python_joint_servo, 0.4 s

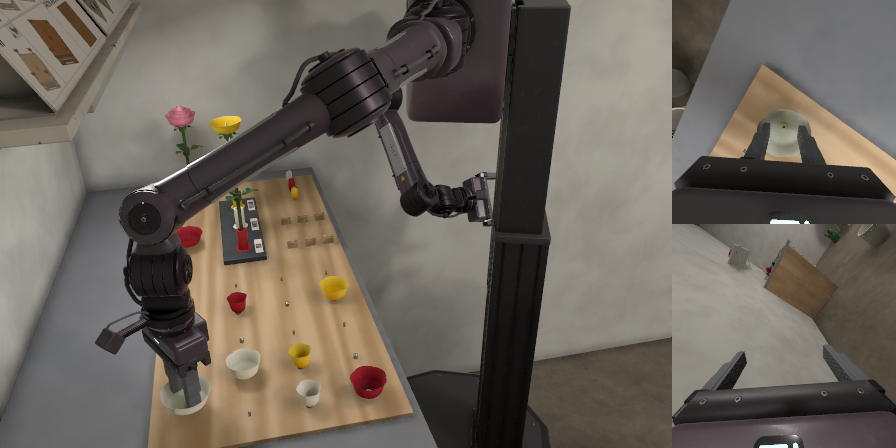R joints 37 14 -142 83 -79 14 -166, -102 -290 833, -82 -55 -18, -21 57 -79, 110. L joints 92 76 -125 60 -61 16 -48, 392 640 930, 0 0 -100, 80 -60 0, 39. Torso joints 849. Base. Camera 13 1258 1552, 20 -86 -46, -98 -21 -4
right.servo_j([0.648, 0.243, -2.474, 1.443, -1.376, 0.239, -2.903])
right.gripper.move(0.110)
left.servo_j([1.604, 1.319, -2.183, 1.049, -1.058, 0.283, -0.844])
left.gripper.move(0.039)
torso.move(0.849)
base.move(0.000, 0.000, 0.000)

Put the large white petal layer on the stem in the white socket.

right.servo_j([0.648, 0.243, -2.474, 1.443, -1.376, 0.239, -2.904])
left.servo_j([1.726, 1.379, -2.092, 1.299, -1.222, 0.125, -0.711])
left.gripper.move(0.041)
